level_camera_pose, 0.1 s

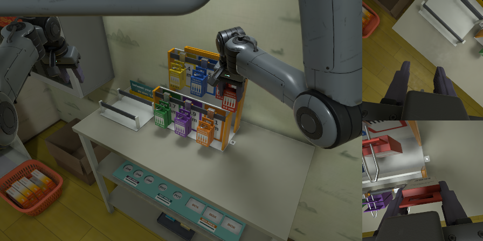R 164 480 696, 15 97 21, 84 -1 -54, 51. L -365 432 729, 1 94 34, 100 0 -2, 40. Base. Camera 753, -1 65 76, 100 1 0
R541620424515597521584499446051 L409608432501594534600500498040 B500500500

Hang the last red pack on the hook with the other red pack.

R532623432515596523585499447050
